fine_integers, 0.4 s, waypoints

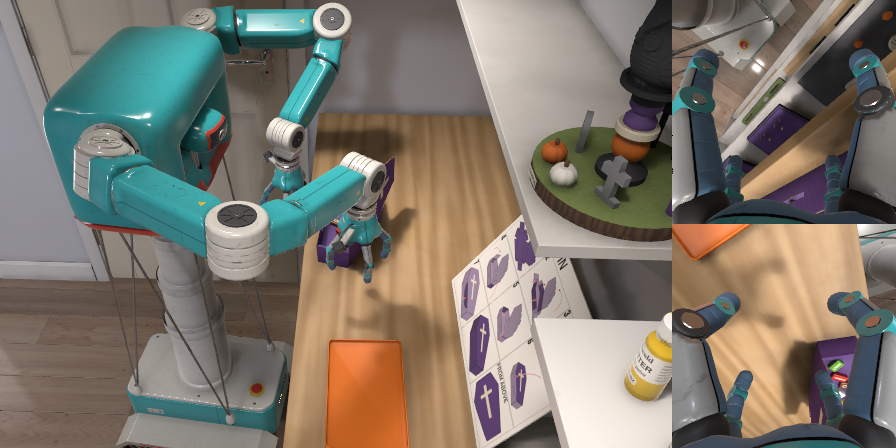R 483 -183 140, 0 0 -100, -43 90 0, 96, tips 0 -54 123, 54 0 123, 0 55 123, -55 0 123. L 279 99 23, 1 0 -100, -3 100 0, 126, tips 0 72 123, 72 0 123, 0 -73 123, -73 0 123. Base. Camera 558 -1050 998, -10 74 -66, 99 14 1
48290,-18349,13976,-6938,30611,30,9571,0,-5450,12346,5426,0,12327,0,5461,12344,-5467,0,12347,27927,9924,2276,-475,31285,-58,12610,0,7235,12294,7227,0,12335,0,-7312,12327,-7285,0,12340,0,0,0

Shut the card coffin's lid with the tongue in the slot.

53276,-11470,14436,-6916,30573,-31,9606,0,-5467,12343,5461,0,12324,0,5498,12340,-5503,0,12343,27929,9941,2276,-474,31289,-62,12610,0,7237,12291,7258,0,12387,0,-7302,12334,-7276,0,12347,-5,-2,4
